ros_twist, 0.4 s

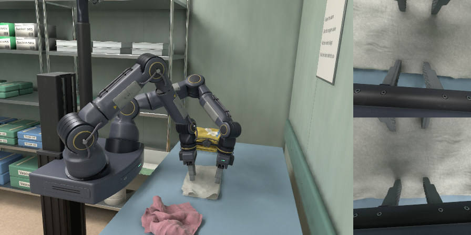R 396 138 860, 17 3 -99, 10 -99 -1, 42. L 504 146 860, -17 -2 -98, -10 100 0, 42. Base. Camera 628 -1029 1409, -25 94 -24, 96 27 3

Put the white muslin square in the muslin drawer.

right_twist: {linear: {x: 0.002, y: -0.001, z: -0.007}, angular: {x: 0.00, y: 0.00, z: 0.00}}
right_gripper: {position: 0.042}
left_twist: {linear: {x: -0.001, y: 0.001, z: -0.006}, angular: {x: 0.00, y: 0.00, z: 0.00}}
left_gripper: {position: 0.042}
cmd_vel: {linear: {x: 0.000, y: 0.000}, angular: {z: 0.000}}
